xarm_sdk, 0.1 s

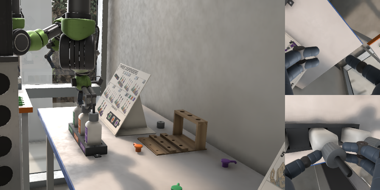R 266 -5 127, -8 -39 -92, -20 -89 40, 35, tips 0 -27 129, 12 25 130, -12 27 130. L 367 385 242, 0 0 -100, -34 94 0, 45, tips 0 32 130, 12 -31 131, -12 -31 131. Base. Camera -479 -1051 464, 69 69 -20, 71 -70 5
right.set_servo_cartesian([265.9, -5.1, 126.9, 156.5, -0.3, -12.7])
right.set_gripper_position(239)
right.move_thumb(0.0, -26.6, 128.6)
right.move_index(11.5, 24.9, 130.0)
right.move_middle(-11.5, 26.8, 130.4)
left.set_servo_cartesian([367.2, 385.5, 242.4, -179.9, -0.2, -160.1])
left.set_gripper_position(306)
left.move_thumb(0.0, 31.7, 129.5)
left.move_index(11.5, -30.8, 130.8)
left.move_middle(-11.5, -30.8, 130.8)
base.move(0.0, 0.0, 0.0)

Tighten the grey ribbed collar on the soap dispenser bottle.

right.set_servo_cartesian([268.5, -4.3, 127.5, 156.4, -0.7, 20.8])
right.set_gripper_position(306)
right.move_thumb(0.0, -32.6, 128.6)
right.move_index(11.5, 30.9, 130.0)
right.move_middle(-11.5, 32.8, 130.4)
left.set_gripper_position(305)
left.move_thumb(0.0, 31.9, 129.1)
left.move_index(11.5, -30.8, 130.1)
left.move_middle(-11.5, -30.8, 130.1)
base.move(0.0, -0.1, 0.0)
